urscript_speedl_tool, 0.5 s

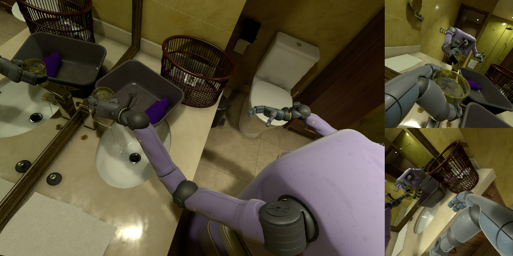R 492 748 589, -77 19 -61, -52 37 77, 83, tips 17 -11 104, 26 92 107, 7 92 107. L -168 710 545, -24 50 83, 96 1 28, 49, tips 16 -8 105, 26 -73 106, 7 -73 106. Camera 937, 20 82 54, 97 -23 0

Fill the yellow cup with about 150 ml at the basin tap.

speedl(in_tool([0.000, 0.000, 0.000, 0.00, 0.00, 0.00]), a=5) # right
rq_move(0) # right
set_thumb([0.000, 0.000, 0.000]) # right
set_index([0.000, 0.000, 0.000]) # right
set_middle([0.000, 0.000, 0.000]) # right
speedl(in_tool([-0.006, 0.001, 0.002, 0.00, 0.00, 0.00]), a=5) # left
rq_move(150) # left
set_thumb([0.000, 0.000, 0.000]) # left
set_index([0.000, 0.000, 0.000]) # left
set_middle([0.000, 0.000, 0.000]) # left
